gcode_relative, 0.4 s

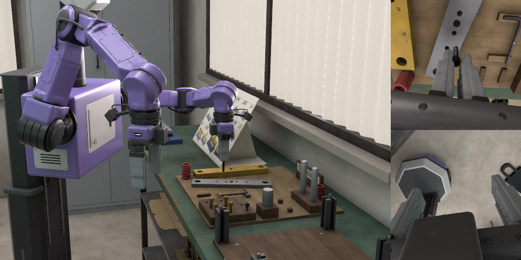R 417 -384 1022, 0 0 -100, 0 -100 0, 94. L 479 187 896, 1 -1 -100, 39 -92 1, 12. Base. Camera 794 -1401 1404, -24 94 -25, 97 25 0

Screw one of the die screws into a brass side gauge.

T2 G91 G1 X-51.7 Y93.7 Z1.6 A-0.1 B-0.1 C31.9 S0.2
